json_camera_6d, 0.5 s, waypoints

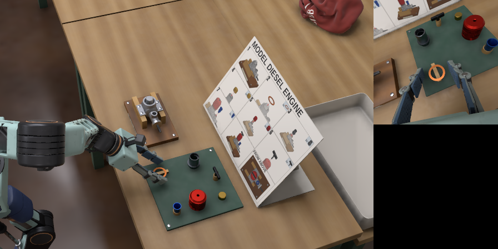R -85 131 1641, 61 40 68, 19 76 -62, 61. Base. Camera 1382, 5 -64 -76
{"arm": {"position": [-0.085, 0.131, 1.641], "rotation": [0.767, -0.508, -0.392, 0.186, 0.761, -0.622], "gripper": 0.061}, "base": [0.000, 0.000, 0.000]}

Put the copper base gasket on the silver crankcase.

{"arm": {"position": [-0.085, 0.132, 1.642], "rotation": [0.767, -0.509, -0.392, 0.187, 0.760, -0.622], "gripper": 0.036}, "base": [0.000, 0.000, 0.000]}
